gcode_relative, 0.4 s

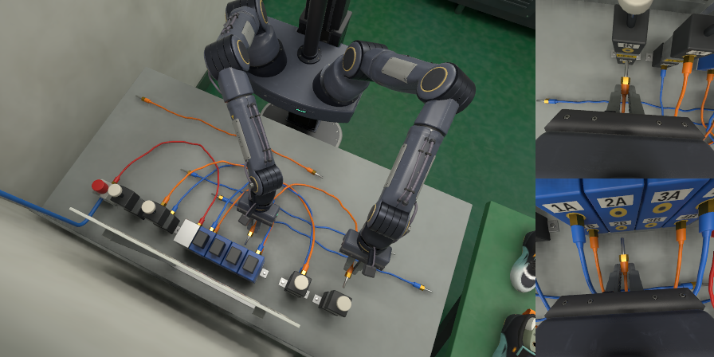R 632 97 47, 39 0 -92, -1 -100 0, 13. L 635 391 138, 39 0 -92, 0 -100 0, 13. Base. Camera 812 226 1060, -32 -15 -94, -43 90 0

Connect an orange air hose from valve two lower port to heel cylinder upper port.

T1 G91 G1 X6.1 Y-0.4 Z-0.1 A0.0 B0.0 C0.0 S0.0
T2 G91 G1 X5.8 Y0.4 Z-0.2 A0.0 B0.0 C0.0 S0.0
